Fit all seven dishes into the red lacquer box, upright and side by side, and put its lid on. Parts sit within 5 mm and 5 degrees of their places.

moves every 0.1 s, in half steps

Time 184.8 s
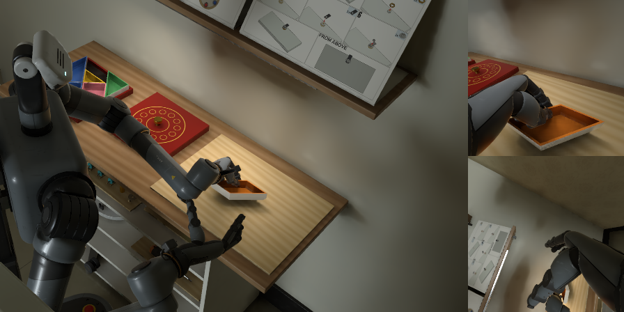C545 R515750455513486598595530491096t517487622i529606623m506607625r482607621e420812409 L540839561557582506508502400000t517461622i524447625m506447624r486457556e441797583

L500528500
L500520500
L500514500
L500506500
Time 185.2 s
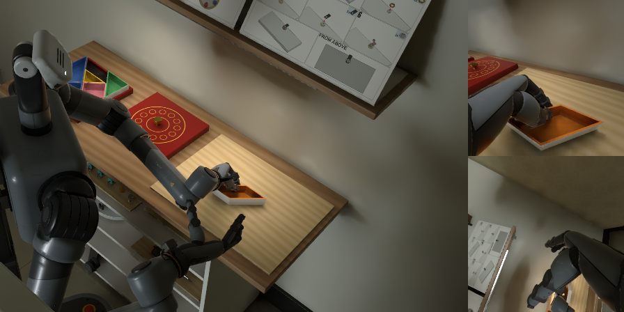C545 R515750455513486598595530491096t517487622i529606623m506607625r482607621e420812409 L540844561558581508509503400000t517461622i524447625m506447623r486457556e441798582

hold
L500504500
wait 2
L500500500t503480492i499512495m500509496
L500496500t499500500i500501500m500501500
L500494500t500501500i500499500m500499500
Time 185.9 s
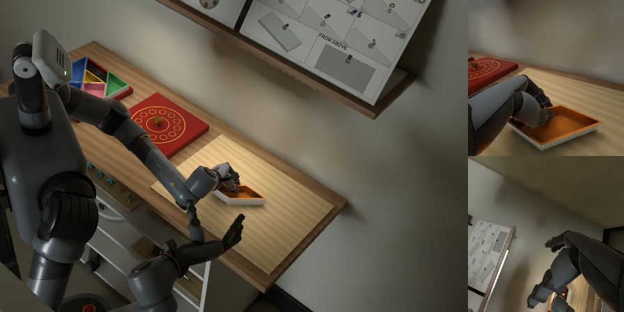C545 R515750455513486598595530491096t517487622i529606623m506607625r482607621e420812409 L540843561558581508509503400000t517462623i524447625m506447624r486457556e441798582

Lt500501499i500499499m500499499
Lt500501499i500498499m500498499
Lt500501500i500497500m500497500
Lt501508500i501490500m500491500r500501504
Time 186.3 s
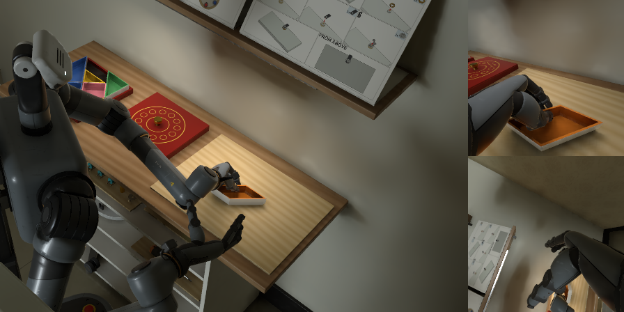C545 R515750455513486598595530491096t517487622i529606623m506607625r482607621e420812409 L540843561558581508509503400004t516464622i524444624m506444623r486457556e441798582

L500496500t500508501i501490500m500492501r500501505
L498484501t500505501i501493500m500494501r500501505
L498472501r500501505
L500466500496502502500r500501505
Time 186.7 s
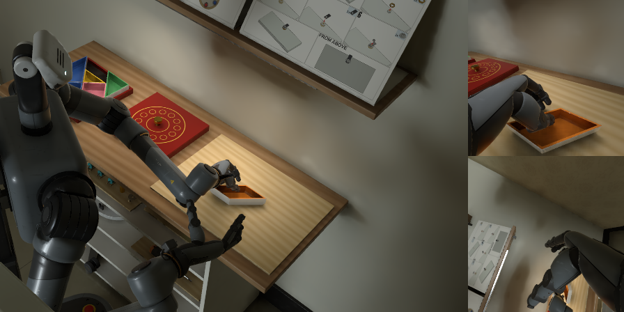C545 R515750455513486598595530491096t517487622i529606623m506607625r482607621e420812409 L540840561558581508509503400019t517471624i525435624m506436624r487459562e441797583

L500468500495502504500m500499500r500501504
L499476498494502505500e503490512
L499486498493502503500
L498496501495502503500
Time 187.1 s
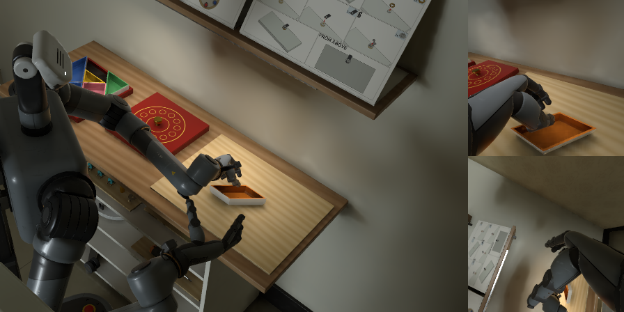C545 R515750455513486598595530491096t517487622i529606623m506607625r482607621e420812409 L540834561556583503507499400019t517471624i525435624m506435624r487460566e442796585

L498502501
hold
hold
L500506500
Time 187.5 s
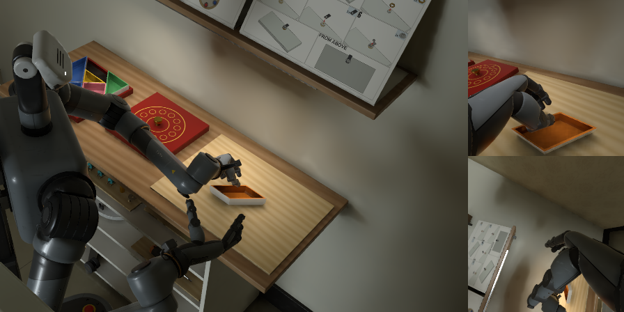C545 R515750455513486598595530491096t517487622i529606623m506607625r482607621e420812409 L540835561555583502507498400019t517471624i525435624m506435624r487460566e441796585

L500512500
L500520500
L502528499
L503532501
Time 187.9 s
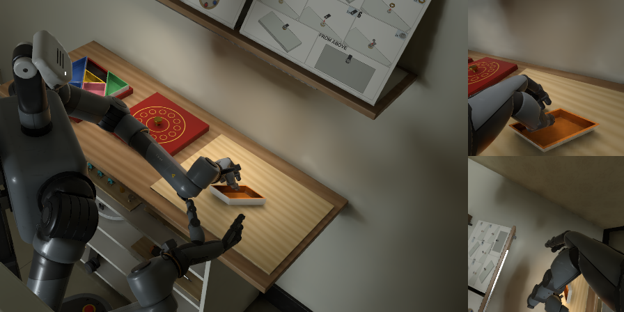C545 R515750455513486598595530491096t517487622i529606623m506607625r482607621e420812409 L540840561555583502507498400019t517471624i525435624m506435624r487460566e441797584

L502530499
L500522500
L500514500
hold
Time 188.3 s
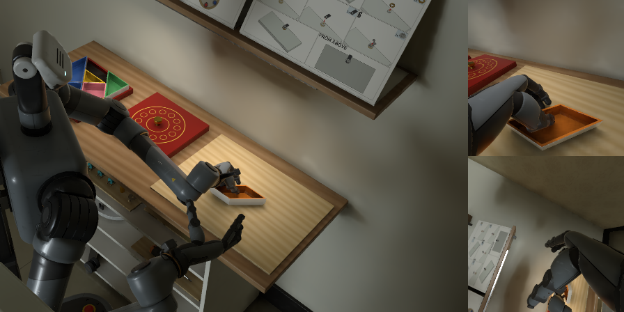C545 R515750455513486598595530491096t517487622i529606623m506607625r482607621e420812409 L540843561555583502507498400019t517471624i525435624m506435624r487460565e441798583

hold
Lr500500502
hold
L498506501500498500500t500497500i500502500m500503500
Lt500494500i500504500m500505500r500500501
hold
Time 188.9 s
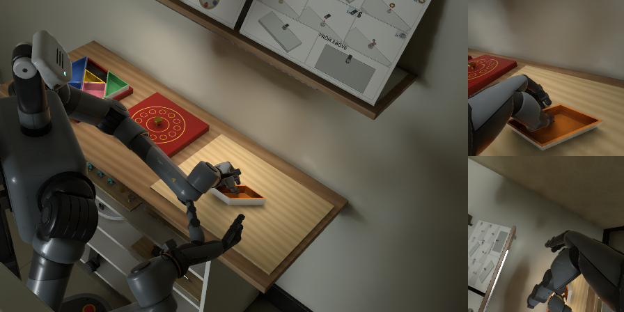C545 R515750455513486598595530491096t517487622i529606623m506607625r482607621e420812409 L540843561555584502507498400015t517468624i525437624m506438625r487460566e441798583

Lt500495500i500504500m500505500
Lt500495500i500504500m500505500
Lt500495500i500504500m500505500
Lt500495500i500505500m500505500
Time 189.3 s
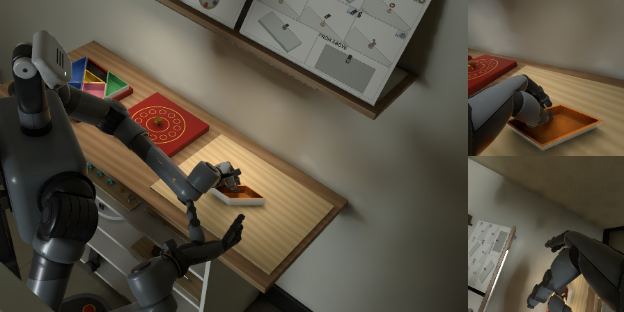C545 R515750455513486598595530491096t517487622i529606623m506607625r482607621e420812409 L540843561555584502507498400004t517463624i525442625m506444625r487460566e441798583

Lt500500499i500505500m500505500
Lt500500499i500505500m500501500
Lt501491497i500503499m500504498
Lt503474491i499509496m500511494r500499499
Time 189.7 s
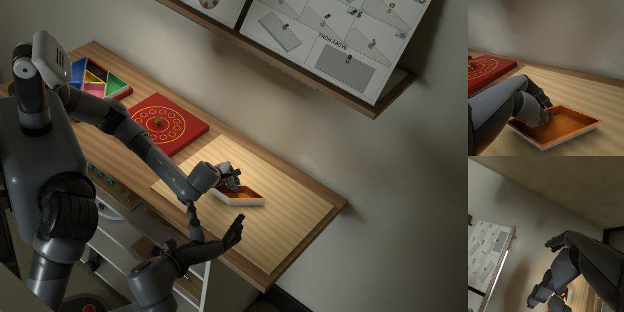C545 R515750455513486598595530491096t517487622i529606623m506607625r482607621e420812409 L540843561555584502507498400000t516462624i524446625m506446625r487460565e441798583

Lt506462481i499516492m500517490r500500497
L499504498t507459477i499519491m500520488r500500497
L500498500i498519490r500500497
L500490500m500520487r500500497
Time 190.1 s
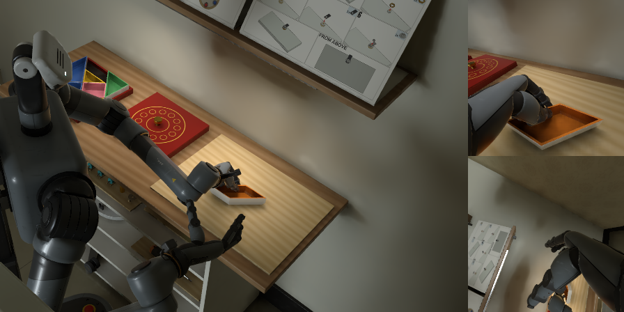C545 R515750455513487598595530491096t517487622i529606623m506607625r482607621e420812409 L540843561555584502507498400000t516459623i524446624m506446625r487459562e441798582

L500476500t507463480i499518491m500519489e503488510
L500462500500502500500t505470485i499515493m500516491r500500497
L500452500500506500500
L501450502500510500500t506466482i499517492m500518489r500499498
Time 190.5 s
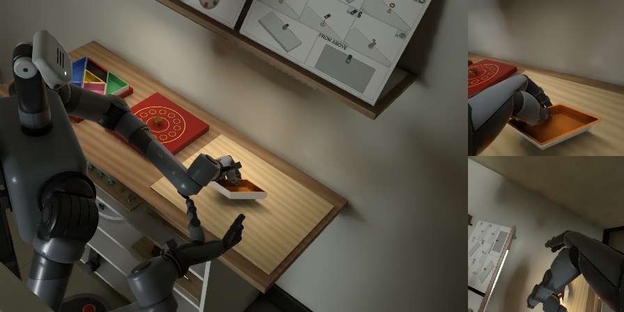C545 R515750455513486598595530491096t517487622i529606623m506607625r482607621e420812409 L540835561555584501504498400000t516459623i524446624m506446625r487459559e441796585

L503458501500520500500t507463479i498519491m500520488r500499498
L506470499500530500500t507461477i498520490m500521487
L510480502499540498500r500499499e480476545
L510488502499546498500r500498499e473474551
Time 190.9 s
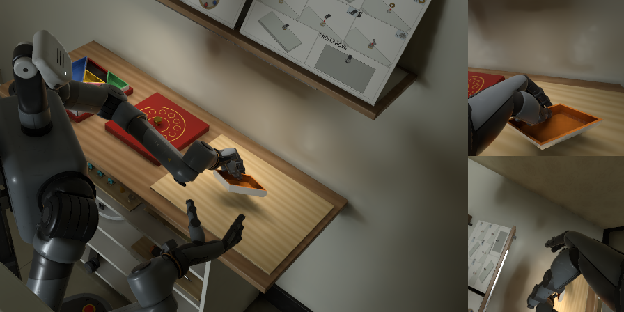C545 R515750455513486598595530491096t517487622i529606623m506607625r482607621e420812409 L542829560554583487480498402000t516459623i524446624m506446625r487458557e438792592

L512496501500552500500e470474548
L512500501500552500500e472476542
L512502501498548501500e475476536
L509506500497542499500e480480527
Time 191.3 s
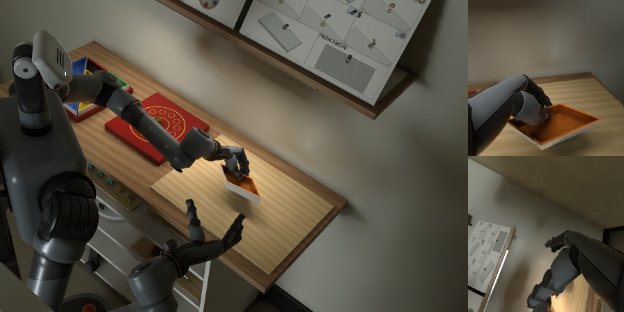C545 R515750455513486598595530491096t517487622i529606623m506607625r482607621e420812409 L544830560545583469446498416000t516459623i524446624m506446625r486457556e432787601

L509508500499532498500
L505510502500522500500
L503508501500514500500
L500508500
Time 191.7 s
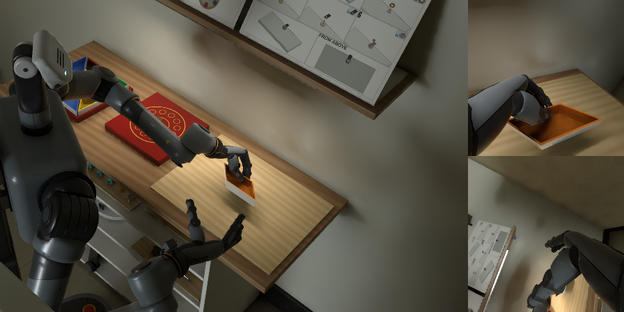C545 R515750455513487598595530491096t517487622i529606623m506607625r482607621e420812409 L545832559541583462434498425000t516459623i524446624m506446625r486457556e430785604

L500506500
hold
hold
hold
L500504500
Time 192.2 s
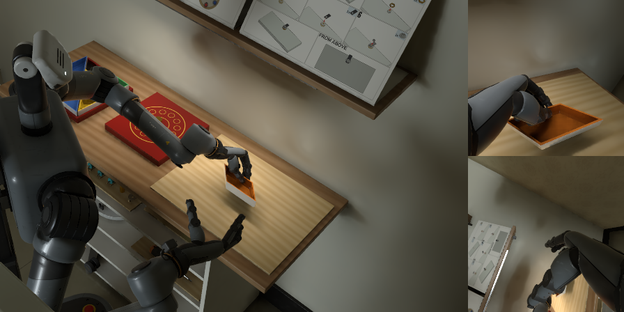C545 R515750455513486598595530491096t517487622i529606623m506607625r482607621e420812409 L545832559541583462434498425000t516459623i524446624m506446625r486457556e430785604

L499510498499500498500
L499522498500500496500
L499530498502500495500
L499536498502500495500
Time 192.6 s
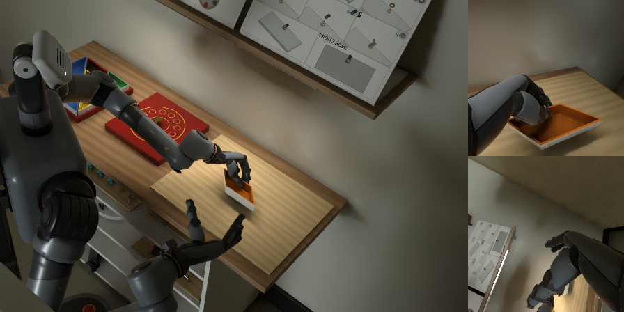C545 R515750455513487598595530491096t517487622i529606623m506607625r482607621e420812409 L545837559543582463434501425000t516459623i524446624m506446625r486457556e429788602

L501534497502502495500
L500530500
L500520500501500497500t508462478e499508494
L500514500e499504498
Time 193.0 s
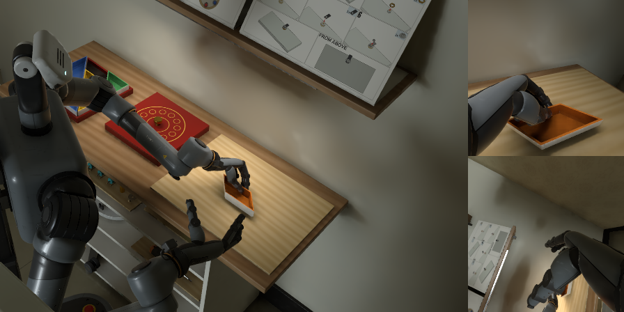C545 R515750455513487598595530491096t517487622i529606623m506607625r482607621e420812409 L546843559545582464434503425000t516459623i524446624m506446625r486457556e429792600

L498508501e499502498
hold
hold
L500504500
hold
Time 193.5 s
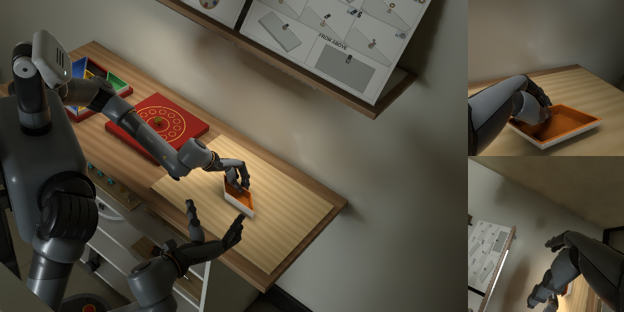C545 R515750455513486598595530491096t517487622i529606623m506607625r482607621e420812409 L546843559545581464434503425000t516459623i524446624m506446625r486457556e429792600

Lt506470485i499516493m500516491
L500500500t502489496i500505498m500506497
L500496500t500501500i500499500m500499500
L500496500t500501500i500499500m500499500
Lt500501500i500498500m500499500
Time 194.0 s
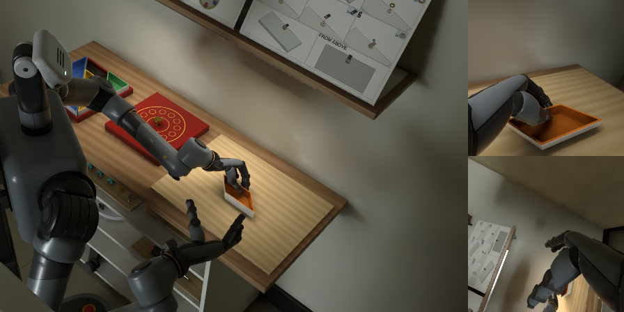C545 R515750455513487598595530491096t517487622i529606623m506607625r482607621e420812409 L546843559545582464434503425001t516462624i524444625m506444625r486457556e429792600

Lt500501500i500498500m500498500
L500498500t500505500i501495500m500495500r500501502
L500498500t500510500i501491500m500490499r500502505
L500496500t500508500i501494500m500493500r500503506
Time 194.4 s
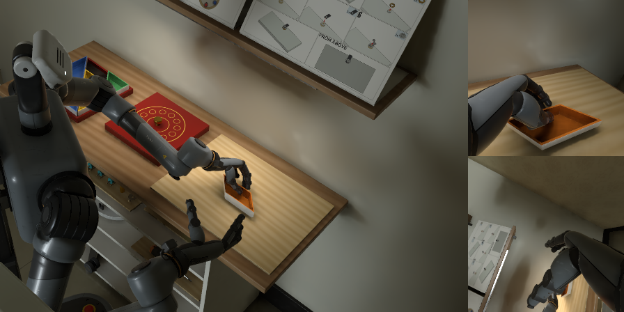C545 R515750455513487598595530491096t517487622i529606623m506607625r482607621e420812409 L546843559545582464434503425015t516468624i525437625m506437625r487458560e429791600

L498484501m500496500r500502507
L498472501498500501500r500501505
L500466500499500503500r500500504
L501466502498500505500
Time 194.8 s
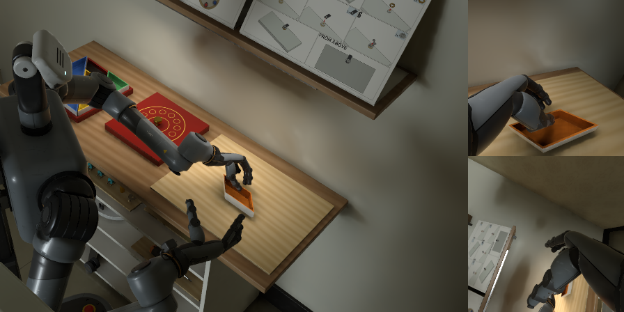C545 R515750455513486598595530491096t517487622i529606623m506607625r482607621e420812409 L545837559544582463434502425019t516471624i525435625m506435625r487460566e429789601

L501474502498500505500e510478511
L499486503498500505500
L498494501498500505500
L500500500
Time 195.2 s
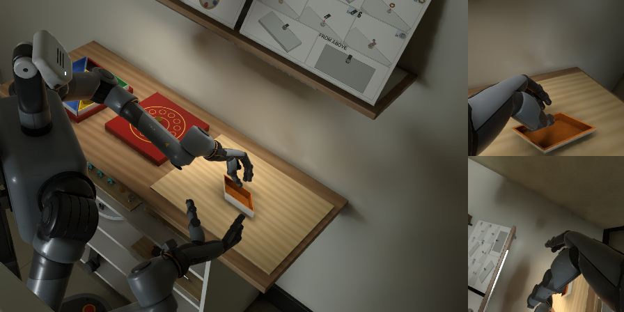C545 R515750455513486598595530491096t517487622i529606623m506607625r482607621e420812409 L545834559541583462434498425019t516471624i525435625m506435625r487460567e430786603

L500502500
hold
hold
L500506500
L500512500
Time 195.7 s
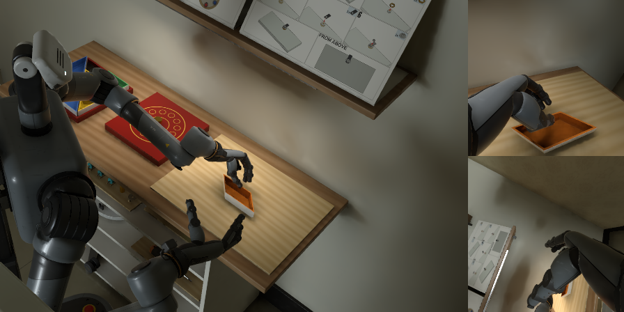C545 R515750455513486598595530491096t517487622i529606623m506607625r482607621e420812409 L545835559541583462434498425019t516471624i525435625m506435625r487460567e430786603

L500520500
L502528499
L502532499
L502530499503500501500
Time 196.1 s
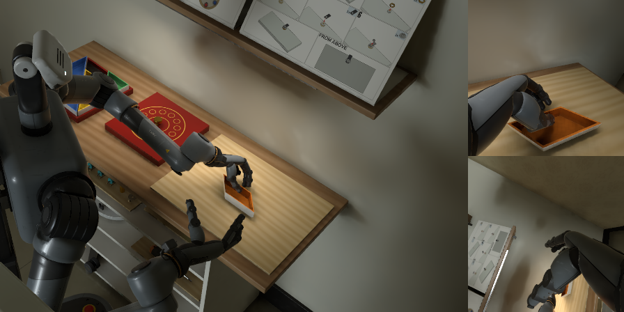C545 R515750455513486598595530491096t517487622i529606623m506607625r482607621e420812409 L546841559541583462434498425019t516471624i525435625m506435625r487460567e430789601

L500522500
L500514500
hold
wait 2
Lt501496500i500503500m500503500
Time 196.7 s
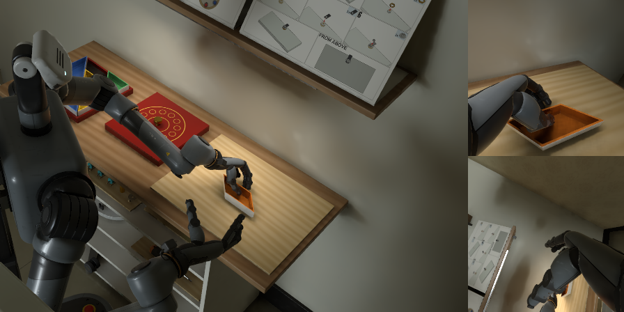C545 R515750455513486598595530491096t517487622i529606623m506607625r482607621e420812409 L546843559540584463434498425019t516471624i525435625m506435625r487460566e430790600

Lt501494500i500505500m500505500
Lm500506500
Lt500495500i500505500m500506500
Lt500495500i500505500m500506500
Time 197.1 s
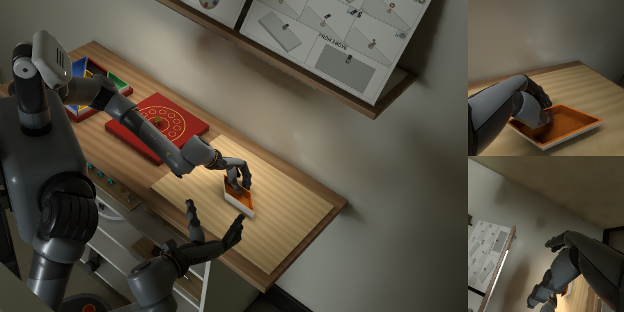C545 R515750455513486598595530491096t517487622i529606623m506607625r482607621e420812409 L546843559540584463434498425008t517465624i525440625m506441625r487460566e430790600

Lt500495500i500505500m500506500
Lt500495500i499506500m500506500
Lt500493498i500503499m500504498
Lt503478490i499510495m500510493r500500498
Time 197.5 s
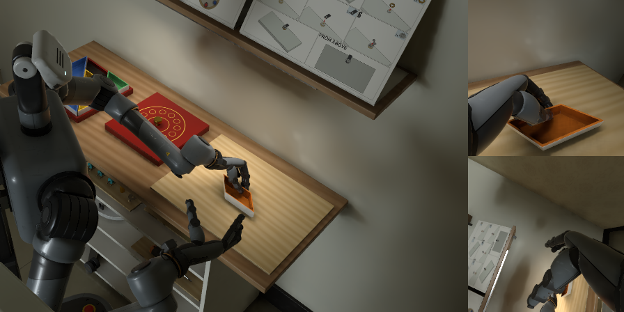C545 R515750455513486598595530491096t517487622i529606623m506607625r482607621e420812409 L546843559540584463434499425000t517462624i524445625m506446626r487460566e430790600

Lt505464480i499517491m500517489r500500497
Lt506461477i498519490m500519488r500500497
L500496500r500500497
L500488500r500500497
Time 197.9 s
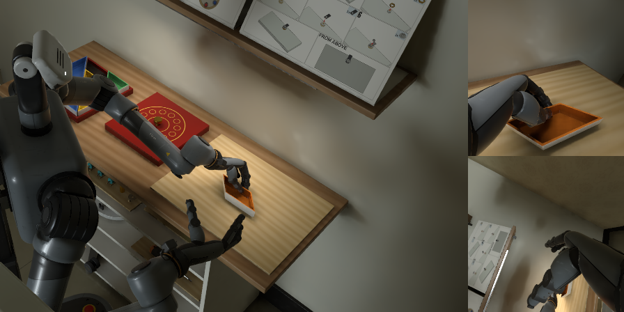C545 R515750455513486598595530491096t517487622i529606623m506607625r482607621e420812409 L546843559540584463434498425000t516459623i524446624m506446624r487460562e430790600

L500474500t506465481i499518492m500518490r500500497e501484511
L500462500t505472486i499515494m500515492r500500497e502478514
L498452501499496498500e503482512
L496450500500488500500t506468483i499517492m500517490r500499498e503486507
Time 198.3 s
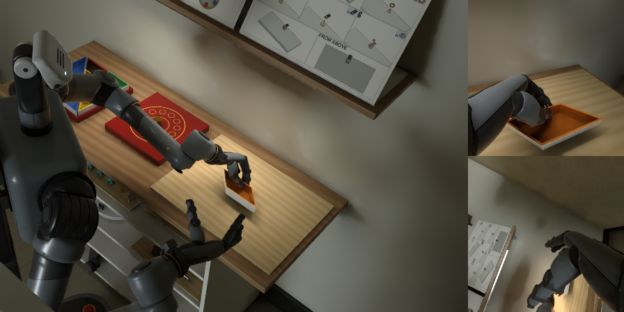C545 R515750455513486598595530491096t517487622i529606623m506607625r482607621e420812409 L546836559541583463435499424000t516460623i524446625m506446624r487460559e431787602

L494458501500478500500t506464480i498519491m500518489
L491468500498470501500t507463478i498520490m500519488r500499499
L488480499498462501500r500499499
L488488499500454500500r500499499
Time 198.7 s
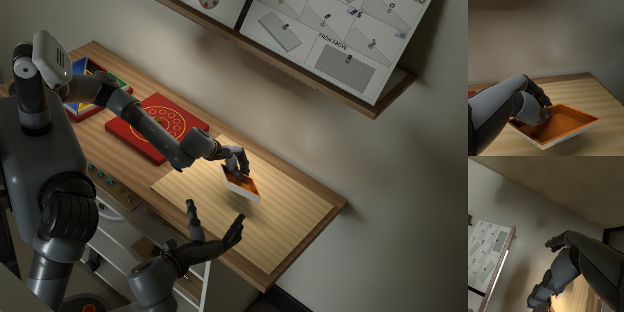C545 R515750455513486598595530491096t517487622i529606623m506607625r482607621e420812409 L544829560548583472452498412000t517459623i524446624m506446624r487458557e432788600

L486496498500448500500e530520461
L486502498500448500500
L488506499500452500500
L488510499500458500500
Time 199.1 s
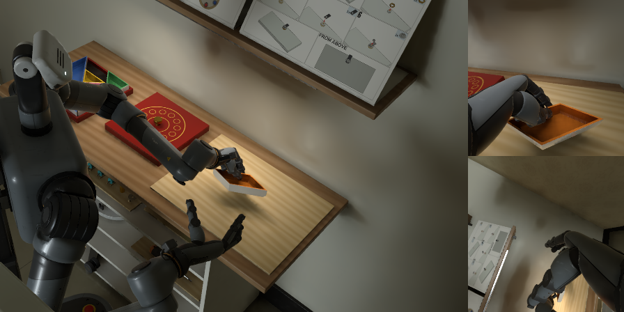C545 R515750455513486598595530491096t517487622i529606623m506607625r482607621e420812409 L541829560555583491487497401000t517459623i524446624m506446624r486458557e438793592

L490512498501468502500
L495510498501478502500
L498508501500486500500
L498508501
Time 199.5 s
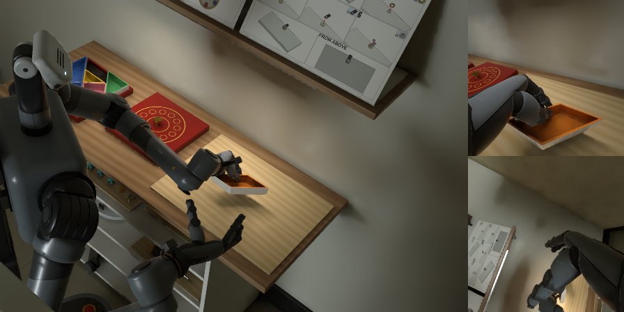C545 R515750455513487598595530491096t517487622i529606623m506607625r482607621e420812409 L540831561555584501506498400000t517459623i524446624m506446624r486458557e441795585

hold
hold
L500500500
hold
hold
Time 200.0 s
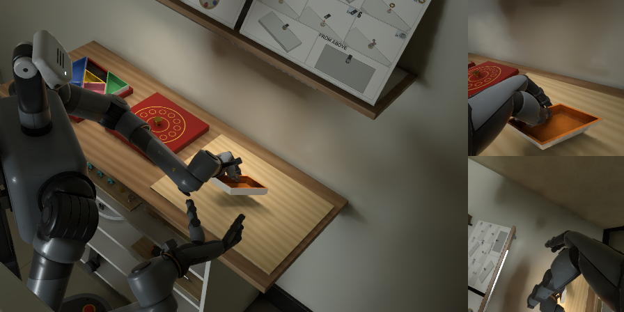C545 R515750455513486598595530491096t517487622i529606623m506607625r482607621e420812409 L540832561555584501506498400000t517459623i524446624m506446624r486458557e441796585

L500504500
L500510500502500499500
L500520500504500498500e500500500
L499530498505500496500e499502498
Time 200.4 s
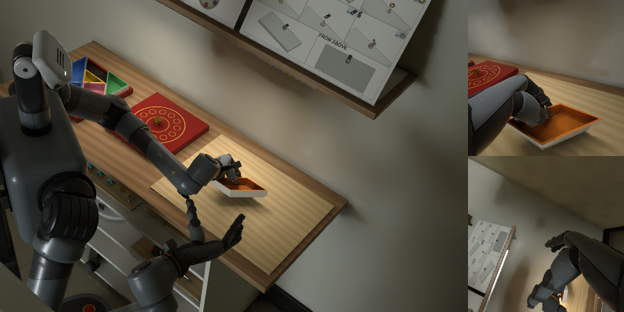C545 R515750455513486598595530491096t517487622i529606623m506607625r482607621e420812409 L540836561556583503506499400000t517459623i524446624m506446624r486458557e441796585

L500534500505502496500
L500534500505502497500
L500528500
L499522498502500499500
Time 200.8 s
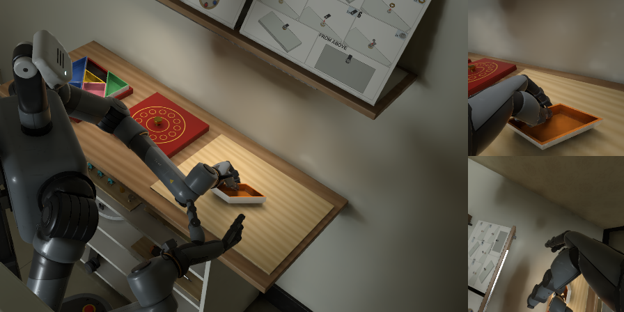C545 R515750455513487598595530491096t517487622i529606623m506607625r482607621e420812409 L540843561557582505506503400000t517459623i524446624m506446624r486458557e441798583

L499514498
L500506500
L500502500
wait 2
L500500500t503480491i499511495m500510495
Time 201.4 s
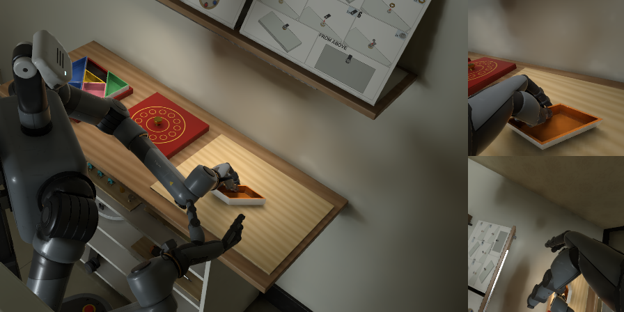C545 R515750455513486598595530491096t517487622i529606623m506607625r482607621e420812409 L540844561557582505505503400000t517459623i524446624m506446624r486458557e441798583

L500496500t500501500i500501500m500501500
Li500499500m500499500
L500496500t500501500i500498500m500498500
Li500498500m500498500
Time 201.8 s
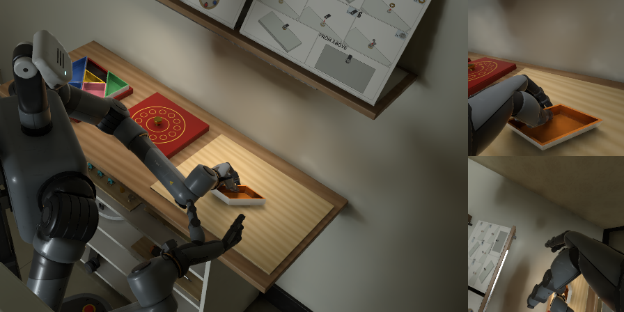C545 R515750455513486598595530491096t517487622i529606623m506607625r482607621e420812409 L540843560557582505505503400002t516463623i524444625m506444624r486458557e441798583

Lt500501500i500497500m500497500
L500498500t500508500i501492500m500492500r500501504
L500494500t500510500m500492500r500501505
L500482500t500507500r500501505
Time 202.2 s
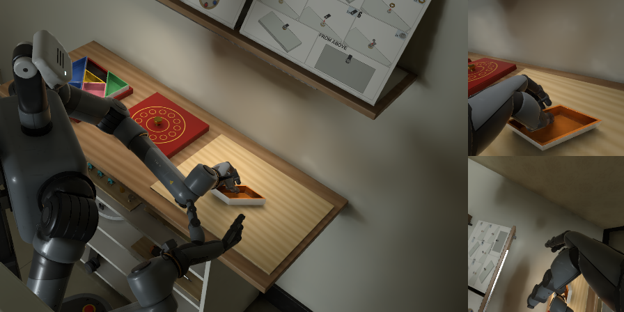C545 R515750455513486598595530491096t517487622i529606623m506607625r482607621e420812409 L540842560557582505506503400017t516470623i525436625m506436624r487459561e441798583

L500470500r500501505
L498466501496500502500i500499500r500501505
L498468501495498503500e505488511
L499478503495498503500
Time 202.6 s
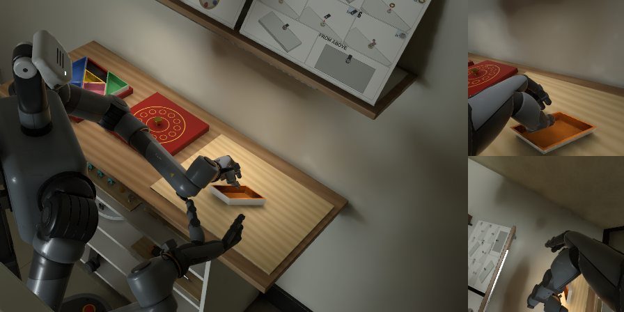C545 R515750455513486598595530491096t517487622i529606623m506607625r482607621e420812409 L540835561557582504506500400020t516471623i525435625m506435625r487460566e441796585

L501486502495498504500r500500501
L500496500
L499502498496500502500
hold
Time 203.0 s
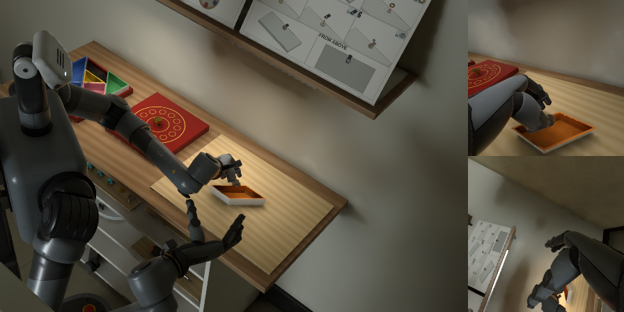C545 R515750455513486598595530491096t517487622i529606623m506607625r482607621e420812409 L540835561555584501507497400020t516472623i525435625m506435625r487460567e441796585

hold
hold
L500506500
L500512500
L500520500
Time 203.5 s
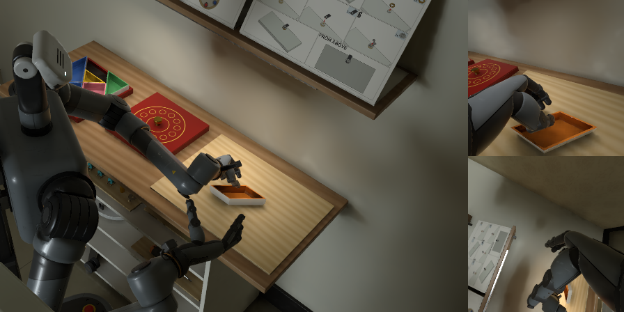C545 R515750455513486598595530491096t517487622i529606623m506607625r482607621e420812409 L540836560555584501507497400020t516472623i525435625m506435625r487460567e441796585

L501526502502500499500
L501532502
L500530500
L500522500
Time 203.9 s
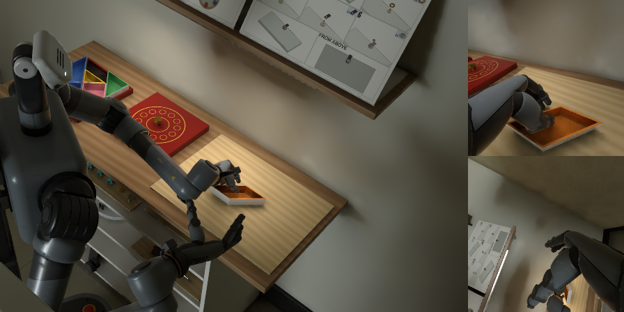C545 R515750455513486598595530491096t517487622i529606623m506607625r482607621e420812409 L540842561555583502507498400020t516472623i525435625m506435625r487460567e441798583

L499514498
hold
L499506498
hold
hold
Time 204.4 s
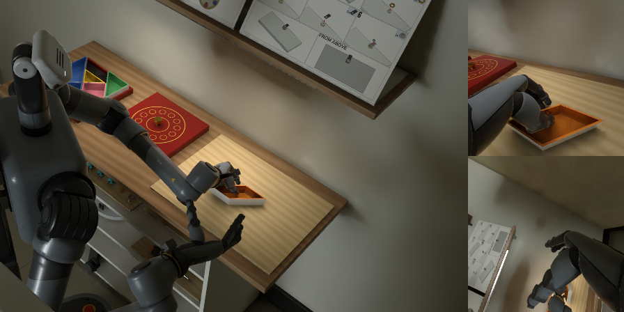C545 R515750455513486598595530491096t517487622i529606623m506607625r482607621e420812409 L540843561555584502507498400020t516472623i525435625m506435625r487460566e441798583

Lt501495500i500505500m500505500
hold
Li500505500m500505500
Lt500496500i499505500m500505500
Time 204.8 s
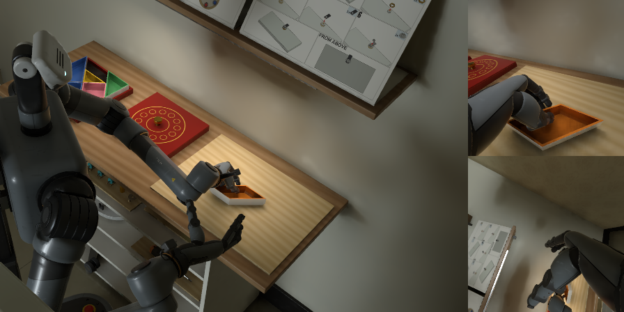C545 R515750455513486598595530491096t517487622i529606623m506607625r482607621e420812409 L540843561555584502507498400010t517467623i525440625m506441625r487460566e441798583

Li500505500m500505500
Lt500496500i499506500m500505500
Lt500496500i499506500m500505500
Lt500496500m500501500
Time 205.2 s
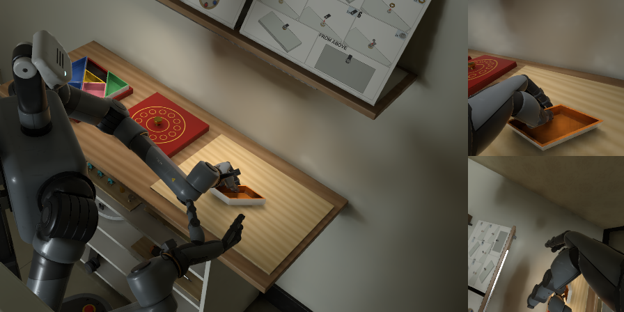C545 R515750455513486598595530491096t517487622i529606623m506607625r482607621e420812409 L540843561555584502507498400001t517463624i524446626m506446625r487460566e441798583

L499502498t500499500i500503499m500502499
L499496498t502485494i499509496m500508495r500500499
L500486500t504471486i499517492m500515491r500500497
L501470502t505466482i499518491m500517490e504488509
